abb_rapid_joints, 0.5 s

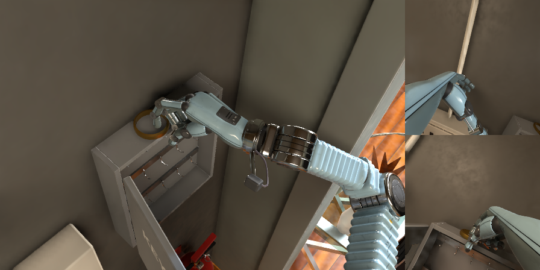R joints 32 77 10 124 65 -56 48, 508 -226 1624, 47 38 -80, 84 10 54, 7, tips 17 65 127, 16 109 127, 6 69 81, -9 63 72, -20 61 63. L joints 101 87 -28 119 -89 90 -68, 393 144 1768, 30 -75 -59, -92 -38 1, 108, tips 16 -23 126, 25 -155 127, 7 -155 127, -11 -156 122, -28 -156 103. Torso joints 720. Camera 146 97 2243, 39 -47 -79, -73 -68 4
T_ROB_R: MoveAbsJ [32.1,76.7,9.7,124.5,65.2,-55.7,47.9], vmax, fine, tool0;
T_ROB_R: g_MoveTo 7.5;
T_ROB_R: Set_thumb [16.7,65.2,126.6];
T_ROB_R: Set_index [16.1,109.3,127.3];
T_ROB_R: Set_middle [6.5,69.1,81.2];
T_ROB_R: Set_ring [-9.3,63.4,72.2];
T_ROB_R: Set_little [-20.3,60.8,62.7];
T_ROB_L: MoveAbsJ [101.0,86.6,-28.0,119.3,-88.6,90.4,-67.6], vmax, fine, tool0;
T_ROB_L: g_MoveTo 108.0;
T_ROB_L: Set_thumb [16.1,-22.9,126.3];
T_ROB_L: Set_index [24.9,-155.3,127.3];
T_ROB_L: Set_middle [6.5,-155.1,127.3];
T_ROB_L: Set_ring [-11.4,-155.8,122.4];
T_ROB_L: Set_little [-28.0,-155.7,103.1];
Set_torso [719.6];

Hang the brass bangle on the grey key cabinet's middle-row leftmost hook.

T_ROB_R: g_MoveTo 0.0;
T_ROB_R: Set_thumb [17.2,73.7,126.0];
T_ROB_R: Set_index [17.2,101.3,127.4];
T_ROB_R: Set_middle [6.6,68.4,81.3];
T_ROB_R: Set_ring [-9.5,63.6,71.7];
T_ROB_R: Set_little [-19.6,60.8,63.2];
